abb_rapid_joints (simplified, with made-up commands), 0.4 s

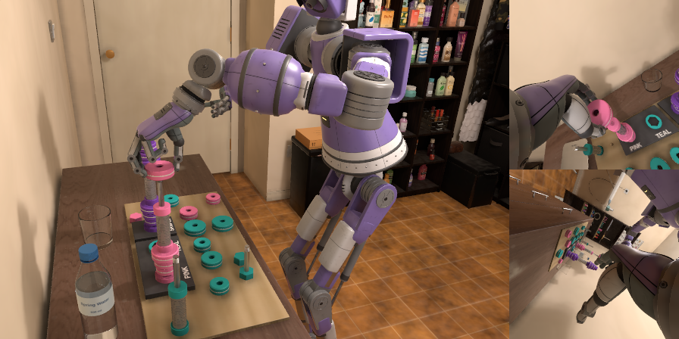R joints -42 56 38 108 -21 59 -14, 329 -352 204, 94 30 -15, -30 95 0, 96, tips 15 -12 123, 21 106 124, 4 106 125, -13 107 122. L joints 108 62 -82 95 69 -67 37, 577 307 301, 0 0 -100, -100 -2 0, 49, tips 15 -15 124, 24 -79 126, 6 -78 125, -10 -43 56. Torso joints 486. Base. Camera 666 1133 677, -30 -85 -42, -95 32 3
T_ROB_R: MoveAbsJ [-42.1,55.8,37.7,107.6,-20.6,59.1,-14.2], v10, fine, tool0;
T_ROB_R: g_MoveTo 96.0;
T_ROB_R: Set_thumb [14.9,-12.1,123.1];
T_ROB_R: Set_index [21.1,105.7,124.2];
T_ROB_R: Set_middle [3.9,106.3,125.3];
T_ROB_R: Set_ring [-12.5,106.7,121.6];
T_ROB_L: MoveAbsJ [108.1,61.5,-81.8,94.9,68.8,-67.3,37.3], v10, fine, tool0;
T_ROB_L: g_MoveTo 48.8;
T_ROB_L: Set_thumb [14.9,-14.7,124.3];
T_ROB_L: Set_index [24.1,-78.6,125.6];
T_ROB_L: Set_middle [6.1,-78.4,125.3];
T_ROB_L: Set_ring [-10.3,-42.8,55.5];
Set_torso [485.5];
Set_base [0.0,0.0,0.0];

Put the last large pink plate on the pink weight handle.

T_ROB_R: MoveAbsJ [-42.1,55.8,37.7,107.5,-20.6,59.1,-14.3], v10, fine, tool0;
T_ROB_R: Set_thumb [14.9,-12.0,123.1];
T_ROB_R: Set_ring [-12.6,106.7,121.6];
T_ROB_L: MoveAbsJ [105.1,62.1,-84.9,95.7,65.9,-62.1,39.8], v100, fine, tool0;
T_ROB_L: g_MoveTo 33.8;
T_ROB_L: Set_thumb [17.0,-44.6,117.3];
T_ROB_L: Set_index [22.2,-63.7,123.3];
T_ROB_L: Set_middle [6.1,-63.5,121.3];
T_ROB_L: Set_ring [-10.3,-42.8,55.4];
